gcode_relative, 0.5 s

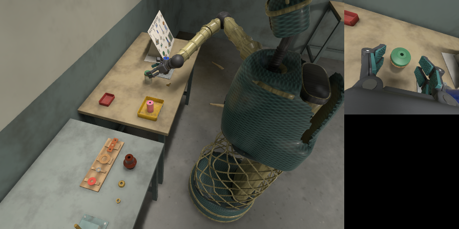R 754 -205 111, 81 2 -59, 3 -100 0, 82. Base. Camera 205 892 1014, 21 -63 -74, -93 -37 5

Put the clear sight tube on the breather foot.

G91 G1 X27.0 Y1.0 Z-62.0
